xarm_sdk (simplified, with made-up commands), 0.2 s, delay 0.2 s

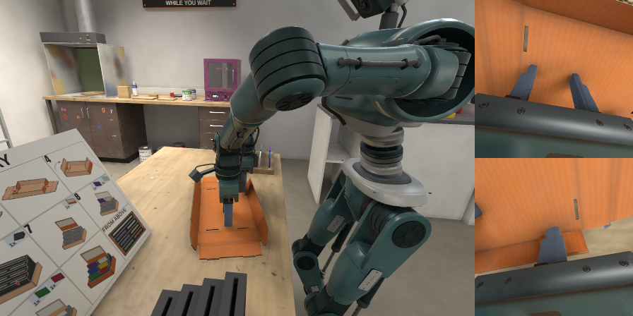R 383 -2 28, 0 -1 -100, 15 -99 1, 0. L 421 142 15, 0 0 -100, 16 -99 0, 54. Base. Camera 372 702 399, 4 -93 -36, -100 -5 2
right.set_servo_cartesian([383.5, -1.7, 27.9, 179.5, 0.3, 8.7])
right.set_gripper_position(0)
left.set_servo_cartesian([421.4, 142.5, 14.8, -180.0, 0.1, 9.3])
left.set_gripper_position(417)
base.move(0.0, 0.0, 0.0)

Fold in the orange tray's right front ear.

right.set_servo_cartesian([404.5, -11.3, 65.1, 179.6, 0.4, 8.7])
left.set_servo_cartesian([421.4, 143.1, 8.6, -179.9, 0.2, 9.3])
left.set_gripper_position(419)
